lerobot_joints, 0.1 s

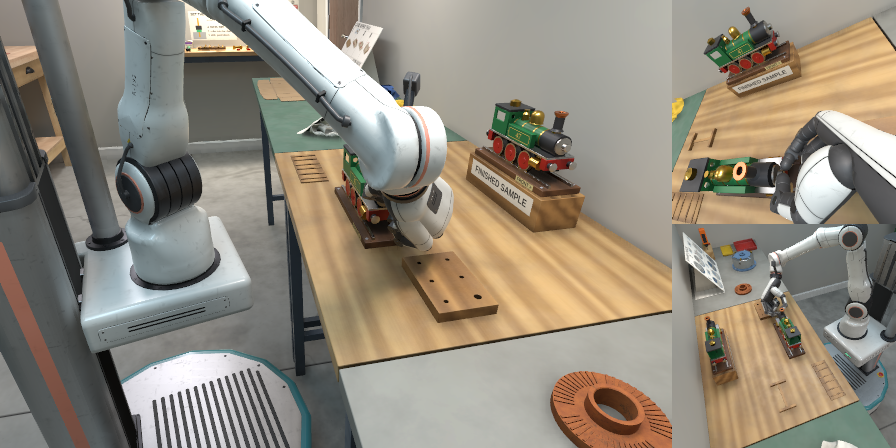R joints 60 9 113 16 95 -57, 410 -205 932, -2 87 -50, 83 -26 -49, 0, tips 24 51 154, 26 79 157, 9 63 91, -14 60 81, -31 59 73. Torso joints 367. Base. Camera 39 -773 1260, 38 79 -48, 90 -43 1
{"j1.pos": 59.9, "j2.pos": 9.4, "j3.pos": 112.8, "j4.pos": 15.7, "j5.pos": 95.3, "j6.pos": -56.8, "grip.pos": 0, "thumb_x.pos": 24.0, "thumb_y.pos": 50.9, "thumb_z.pos": 154.4, "index_x.pos": 26.2, "index_y.pos": 79.4, "index_z.pos": 157.1, "middle_x.pos": 9.4, "middle_y.pos": 63.5, "middle_z.pos": 90.6, "ring_x.pos": -14.2, "ring_y.pos": 60.4, "ring_z.pos": 80.6, "little_x.pos": -30.9, "little_y.pos": 58.9, "little_z.pos": 73.3, "t1.pos": 367.0, "forward.pos": 0.0, "left.pos": 0.0, "turn_left.pos": 0.0}

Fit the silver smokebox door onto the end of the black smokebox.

{"j1.pos": 59.7, "j2.pos": 9.2, "j3.pos": 113.0, "j4.pos": 15.8, "j5.pos": 95.1, "j6.pos": -56.6, "grip.pos": 0, "thumb_x.pos": 24.4, "thumb_y.pos": 53.9, "thumb_z.pos": 153.3, "index_x.pos": 26.0, "index_y.pos": 77.4, "index_z.pos": 155.9, "middle_x.pos": 9.5, "middle_y.pos": 62.8, "middle_z.pos": 94.3, "ring_x.pos": -14.2, "ring_y.pos": 59.4, "ring_z.pos": 84.6, "little_x.pos": -30.1, "little_y.pos": 57.4, "little_z.pos": 76.3, "t1.pos": 367.0, "forward.pos": 0.0, "left.pos": 0.0, "turn_left.pos": 0.0}
